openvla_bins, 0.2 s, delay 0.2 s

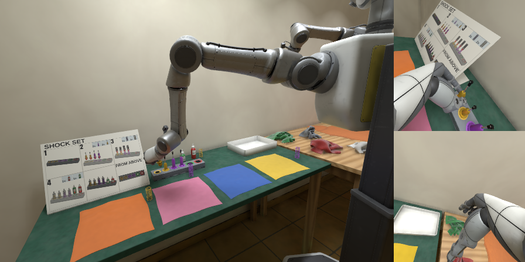R 529 -330 1082, 6 97 25, -6 -25 97, 104, tips 9 -10 133, 25 112 135, 7 113 135, -11 113 131. L -205 139 917, 10 37 93, 95 -30 2, 4, tips 16 -35 134, 17 -62 135, 7 -48 68, -11 -47 60. Base. Camera 482, -6 -97 -25

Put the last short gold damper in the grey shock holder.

128 128 128 128 128 128 255 128 128 128 128 128 128 128 128 128 128 128 128 124 132 134 132 121 141 0 128 128 128 128 128 128 128 128 128 128 128 128 128 128 128
